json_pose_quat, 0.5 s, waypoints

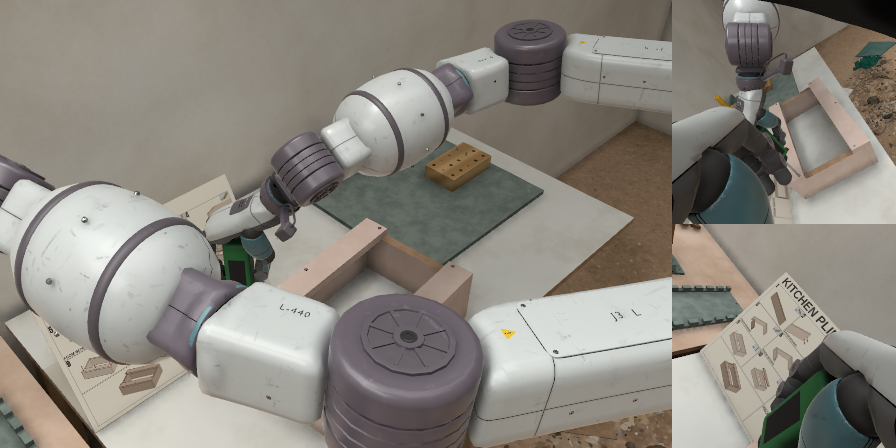R 774 249 257, 0 0 -100, 96 28 0, 34, tips 12 30 152, 34 82 154, 10 87 155. L 746 474 408, 1 0 -100, 8 100 0, 51, tips 21 -22 153, 30 -93 155, 6 -93 155. Base. Camera 190 902 1078, 40 -66 -63, -85 -52 0
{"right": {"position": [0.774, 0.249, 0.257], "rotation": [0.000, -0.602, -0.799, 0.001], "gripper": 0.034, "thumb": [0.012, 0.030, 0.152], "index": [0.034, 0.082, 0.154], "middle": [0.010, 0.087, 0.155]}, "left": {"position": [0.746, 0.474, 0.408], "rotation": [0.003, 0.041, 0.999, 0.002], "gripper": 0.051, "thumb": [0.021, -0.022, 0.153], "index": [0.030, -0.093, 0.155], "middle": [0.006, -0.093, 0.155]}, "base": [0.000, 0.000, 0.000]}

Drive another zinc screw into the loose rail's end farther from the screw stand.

{"right": {"position": [0.774, 0.247, 0.241], "rotation": [0.002, -0.608, -0.794, 0.009], "gripper": 0.020, "thumb": [0.026, 0.071, 0.137], "index": [0.031, 0.061, 0.148], "middle": [0.008, 0.064, 0.146]}, "left": {"position": [0.749, 0.474, 0.407], "rotation": [0.002, 0.041, 0.999, 0.002], "middle": [0.005, -0.093, 0.155]}}
